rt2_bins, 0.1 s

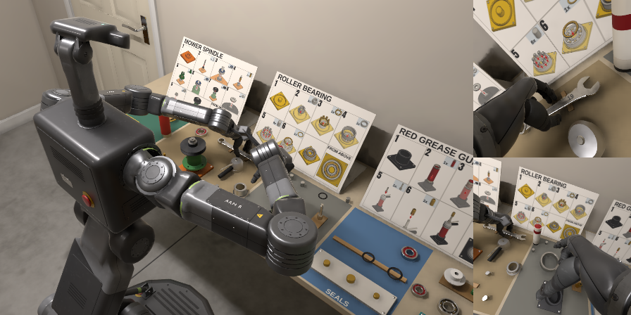R 377 -251 192, 3 38 -93, 100 -8 0, 72, tips 15 -12 123, 15 106 124, 7 43 74, -10 40 66, -21 39 60. L 550 4 18, 0 1 -100, -100 0 0, 31, tips 15 -23 124, 23 -70 125, 7 -69 125, -10 -40 65, -21 -39 59. Base. Camera -384 -811 1054, 56 51 -65, 67 -74 0

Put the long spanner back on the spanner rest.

0 128 128 128 128 128 128 64 128 128 128 128 128 128 128 128 128 128 128 128 128 128 128 127 130 133 128 128 128 171 128 128 128 128 128 128 128 128 128 128 128 128 128 128 128 128 128 128
